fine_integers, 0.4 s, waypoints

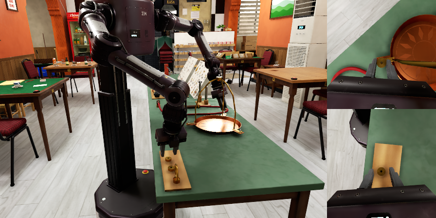R 469 -201 49, -31 21 -93, 56 83 0, 42. L 408 427 62, 37 -2 -93, -6 -100 0, 25. Base. Camera 979 -826 492, -62 73 -31, 77 64 -3
46911,-20095,4869,-8166,-26512,-1549,4153,40774,42662,6240,30743,-883,5989,2494,0,0,0

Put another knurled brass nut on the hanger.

46925,-20101,4865,-8168,-26512,-1550,4153,40865,42491,5459,30740,-920,5995,0,3,-9,-3
